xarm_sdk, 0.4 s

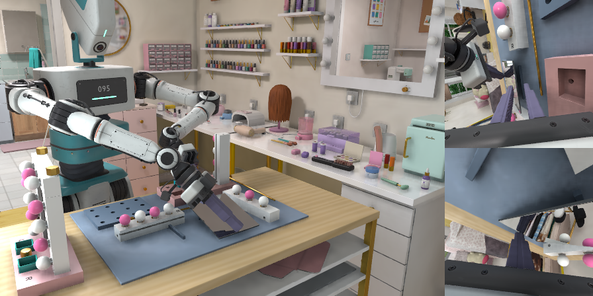R 780 -42 29, 68 30 -67, -41 91 0, 0. L 610 15 51, 82 -23 -53, -51 14 -85, 26. Base. Camera 1336 -791 503, -61 75 -27, 78 63 1
right.set_servo_cartesian([780.4, -41.6, 29.0, -179.7, 48.0, -155.5])
right.set_gripper_position(0)
left.set_servo_cartesian([609.7, 15.5, 51.4, -122.1, -0.2, -105.3])
left.set_gripper_position(170)
base.move(0.0, 0.0, 0.0)

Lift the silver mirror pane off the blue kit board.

right.set_servo_cartesian([780.4, -41.8, 28.4, -179.6, 47.9, -155.5])
right.set_gripper_position(2)
left.set_servo_cartesian([623.2, 12.1, 51.3, -121.7, 0.1, -105.3])
base.move(0.2, 0.0, 0.0)
